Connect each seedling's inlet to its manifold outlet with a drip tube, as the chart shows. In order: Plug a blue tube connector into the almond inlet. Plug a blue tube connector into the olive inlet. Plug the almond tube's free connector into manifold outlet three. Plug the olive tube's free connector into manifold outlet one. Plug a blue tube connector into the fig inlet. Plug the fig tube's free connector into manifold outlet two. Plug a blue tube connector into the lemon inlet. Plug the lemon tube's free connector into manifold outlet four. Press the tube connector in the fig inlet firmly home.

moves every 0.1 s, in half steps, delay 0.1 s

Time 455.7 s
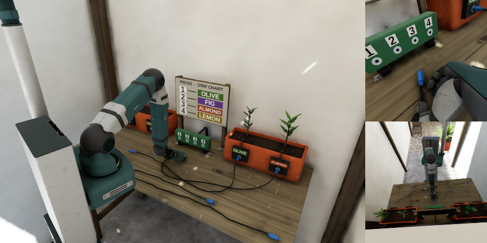C527 R487705545475566571595531505022t517522606i517572607m506544576e470576500

hold
Ri498504502
hold
hold
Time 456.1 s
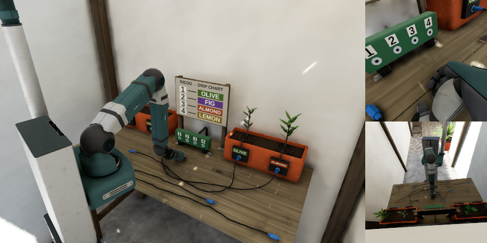C527 R487705545475566571595531505022t517522606i517572607m506544574e470576500

hold
hold
hold
R475500514499488496500t501504500i500498500
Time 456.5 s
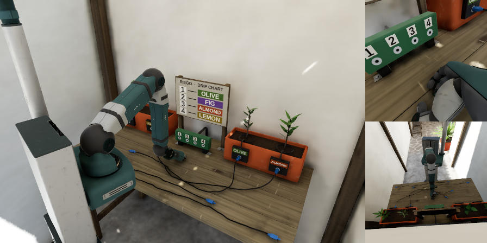C527 R487705545475566571595531505022t517522606i516572608m506544574e470576500

R453496524496476487500t500505499i501495498m500500499
R442492530495468483500t501512497i503486494m500500497
R442488528495468483500t502519493i504480490
R442486526497468483500t500499501i500501501m500500501
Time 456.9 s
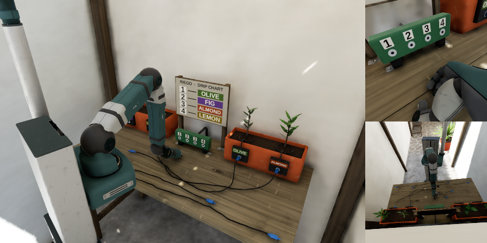C527 R480705548471570565596523517014t517527605i518567606m506544573e466575502

R442488528497468481500
R442488528497468481500
R444488528497468481500
R444488526499470482500
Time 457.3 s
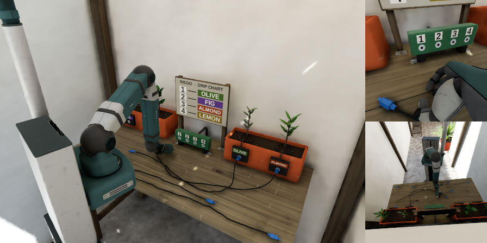C527 R469702553467576556592511538013t517528606i518567607m506544574e458573504

R449488523499472482500
R465492516500482488500
hold
hold
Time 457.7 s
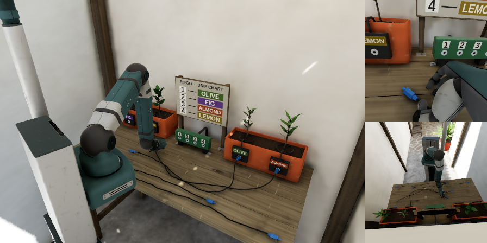C527 R460700557467580549584501554015t517526606i518568607m506544574e452572506

hold
R494506519500498500500
R489512537500494500500
R488524545498494500500
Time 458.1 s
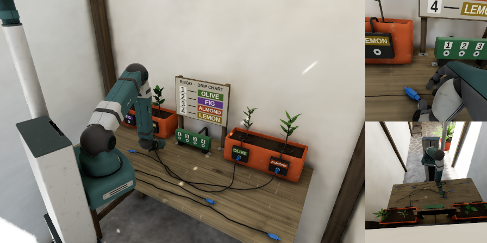C527 R459701560466580549583501556015t517526606i518568607m506544574e451573507

R489532539
R494534523500498500500
R497530508
R500518500
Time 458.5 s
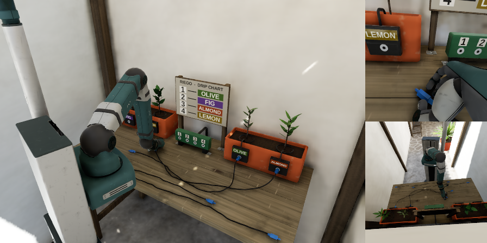C527 R457706566465581548582501558015t517526606i518568607m506544574e450579510

hold
R500506500500500500500t500504501i500496501
hold
Ri500496501
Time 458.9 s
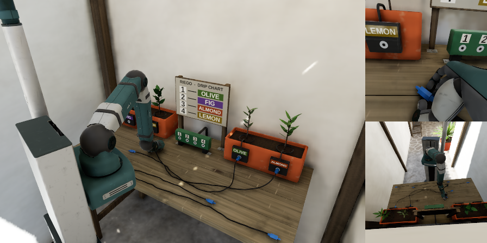C527 R457708567465580548581501558013t518527606i518566607m506544574e450581510

Rt499503500i500496501
Ri500495501
Rt499498500i500495500
Ri500495500
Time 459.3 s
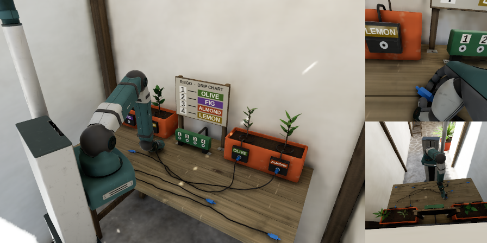C527 R457708567465580548581501558009t518530607i518563608m506544574e450581510

Rt500502499i500498499
Rt500507497i501495497m500500497
Rt501511496i502493496
R498502498m500500497
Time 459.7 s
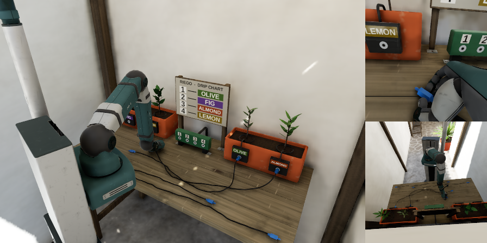C527 R457708567465580548581501558007t518530606i518560607m506544573e450581510

R500494498t500510497i501492497m500500497
R500482498m500500497
R500470498t500506498i500495498m500500497
R500462500t501503498i501497499m500500497
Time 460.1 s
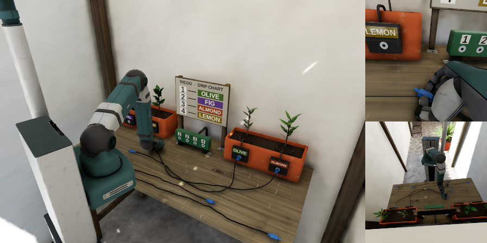C527 R457706566465581548581501558004t517533606i518559607m506544569e450577509

R500456500i500498500m500500497
R500462500t501502499m500500497
R500480500i500497499m500500497
Rm500500497
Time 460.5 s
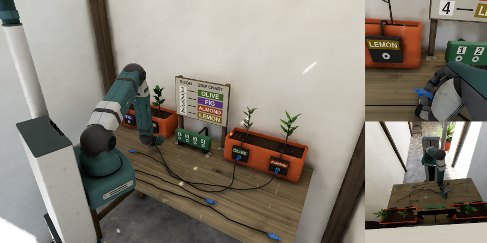C527 R457698566465580548582501558004t518533606i518560608m506544565e449571507

hold
Rt500504499i501494498m500501499
R500496500t500504498
R511474494499506506500t500508497i501491496
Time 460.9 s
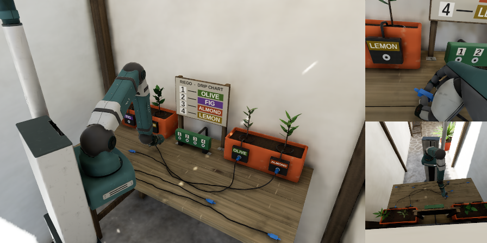C527 R457698567465580548582501558004t518533606i518560608m506545563e449571507

R527444487496514511500t501510495i502490495
R540430479495522517500
R549434474496528520500t501512494i502489494
R554452473496532522500t501511495i502490495
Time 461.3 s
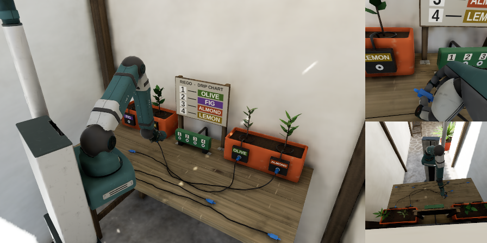C527 R461689564464579550586508550004t518533606i518558608m506545563e450562501

R554466473494532523500t501513493i502488494
R556478472494532521500t502511494i502490495
R556488472496532522500t502512494
R556494472496532522500t502511494
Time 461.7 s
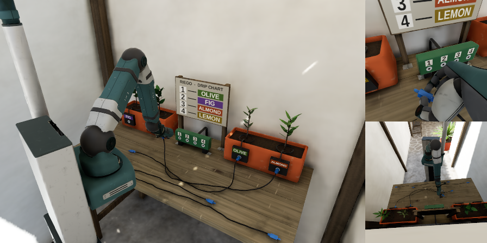C527 R472681559464575555593523529004t517533607i518558608m506545563e454554493

R556498472496534522500
R556500472496534520500
R554502471496532520500
R554502471497532518500
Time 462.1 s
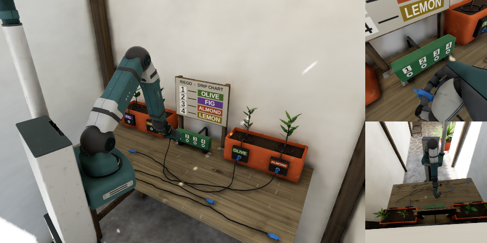C527 R483680554467571562592538506004t518533607i518558608m506545563e458552489

R556500472497534518500
R558504474497534518500
R557508476497534518500
R563526489497534518500t502513493i502489494
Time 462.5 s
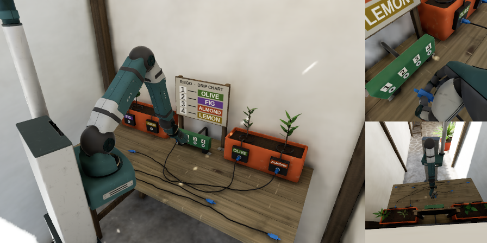C527 R495681548474568569584551482004t518533607i518558608m506545563e464552486

R566542504499530516500t502511494i502491495
R558552519498520510500t502513493i502489494
R542550526t502516491i503487492
R521532518500502500500t502518490i503485491
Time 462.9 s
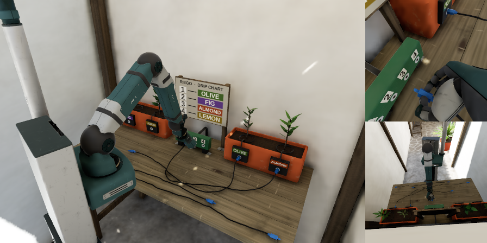C527 R506688550480566572574558467004t518533607i519558608m506545563e470559488

R509512506t503520488i504483489
hold
Rt503516491i503486492m500500499
Rt502512494i502490495m500500498
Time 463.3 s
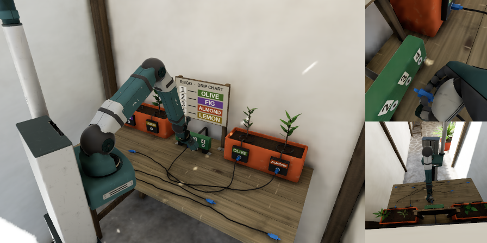C527 R509692552480566572574559467003t518533607i518558608m506545563e472563491

R502502500500502502500t502511494i502491495m500500499
R511508504495504503500
R519512508493504507500
R520512514
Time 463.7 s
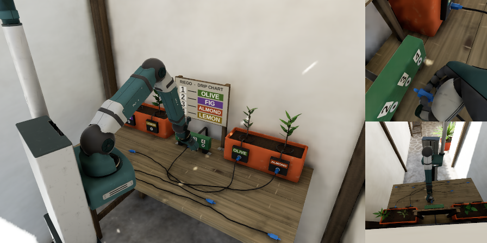C527 R510693552480567572573559465004t518533607i519558608m506545562e472564491

R516506515498502502500
R508502510
hold
hold
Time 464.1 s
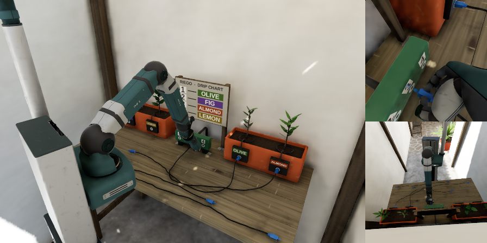C527 R513695555479568570571560463004t518533607i519558608m506545562e474567492

hold
R502498500
hold
R504498501
R504500503
hold
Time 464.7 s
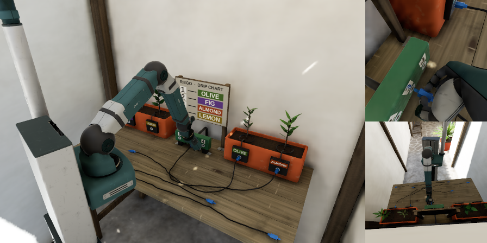C527 R513694555480568570571560463004t518533607i519558608m506545562e474567492

R501500504
R503498505
R503500505
R503500505
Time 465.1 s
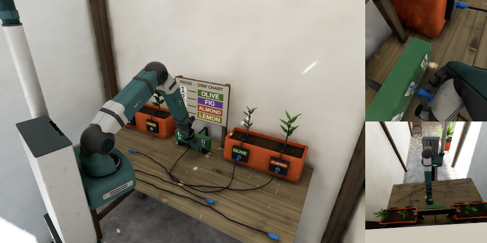C527 R514694556479568570571560463004t518533607i519558608m506545562e474567492

R503500505
R503500505t503512494i502490495m500500501
Rt503515492i502488493
Rt503517491i502486492
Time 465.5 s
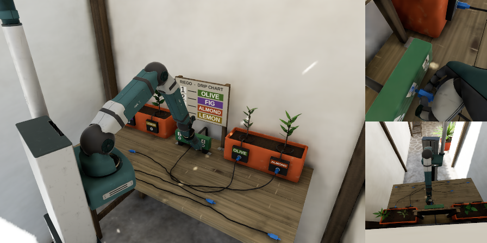C527 R514694556479568570571560463004t517533607i519558608m506545562e474568492

Rt504519489i502483490
R502498502500500502500t504522486i503481487
R502498502497506506500t505523485i504480487
R503498505496510509500
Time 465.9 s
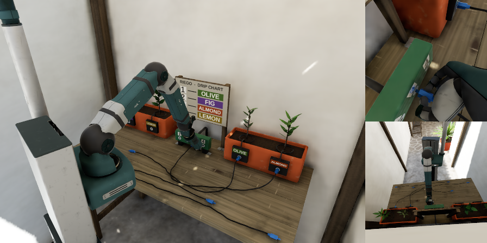C527 R514694557479568570571560462004t517533607i518558608m506545563e474568492

R504498509497510508500
R506498513
R508498514
R510496514500500500500
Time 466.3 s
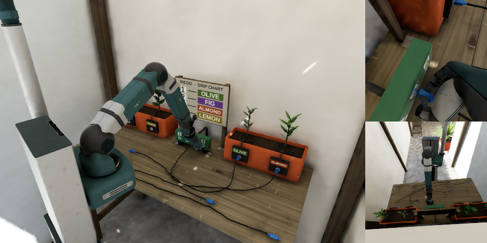C527 R514694558480569570565563457003t517533607i518558608m506545563e474568493

R510496514
R509494516
R509496516
R507498516t504522486i505480486
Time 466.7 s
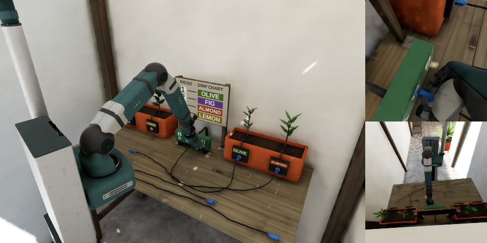C527 R515694558480569570565563457003t517534606i518558608m506545563e474568493

R509500516
hold
R510498512
R507496507
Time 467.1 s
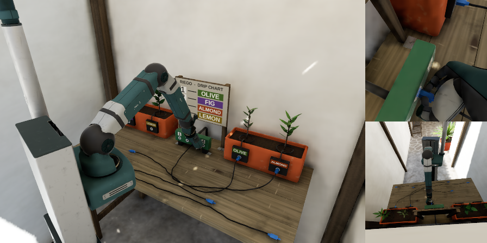C527 R515694559480569570565563457003t516534607i518558608m506545563e474569493

R505498505
R500498502
R498498498
R497500495
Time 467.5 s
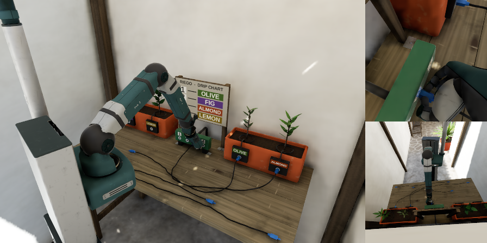C527 R515694559480568570565563458003t516534607i518558608m506545563e474568493

hold
hold
hold
Rt501512494i502489494
Rt499500500i500499500
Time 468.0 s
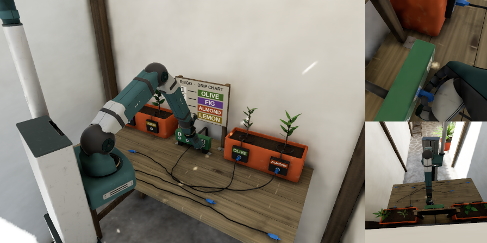C527 R515694559480568570566563458003t517534607i518558608m506545563e474568493

Rt500498500i500502500
Rt500495501i499504500
Rt500491500i499510499m500499503
Rt500491500i499510499m500499506
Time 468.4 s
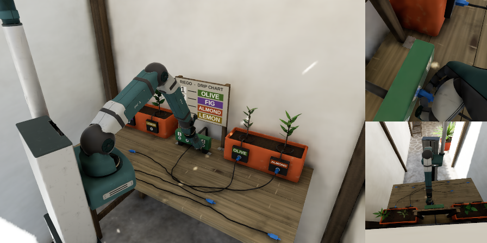C527 R515694558480569570565563458007t517531607i518560608m506545563e474568493

Rt500496499i499507499
Rt500500499i500501500m500500506
R503484486500502500500t500502499m500500506
R507460461500506500500m500499505
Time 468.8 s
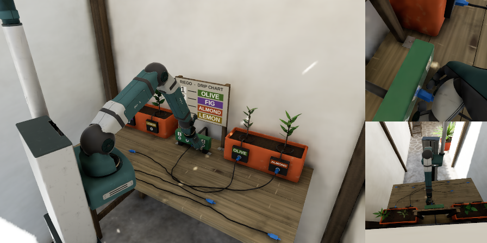C527 R515694558480569570565563458018t517524607i517569607m506544569e474568493

R497436440
R476426433500500498500
R453438447501490494500m500500501
R438466474500476488500
